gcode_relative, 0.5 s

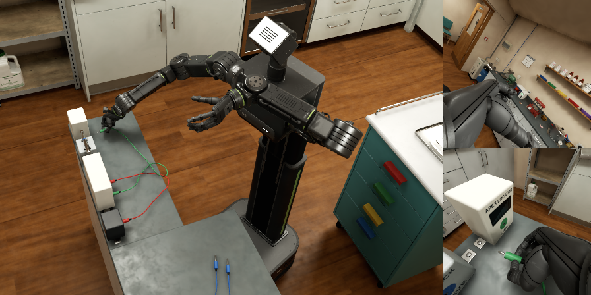R 438 -581 37, 54 16 -82, -22 -92 -33, 1, tips 14 28 90, 16 45 91, 6 37 53, -9 36 47, -18 35 42. L 490 41 666, 65 -73 -18, -75 -67 1, 81, tips 13 10 103, 18 -89 104, 3 -90 105, -11 -90 102, -24 -88 86. Base. Camera 1203 797 1670, -50 -44 -74, -72 69 7

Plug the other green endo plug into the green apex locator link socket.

T1 G91 G1 X-4.9 Y-41.8 Z-4.5 A1.5 B1.1 C-6.3 S0.0
T1 M100 (thumb) 1.0 2.1 -3.0
T1 M100 (index) 0.9 -2.1 -2.1
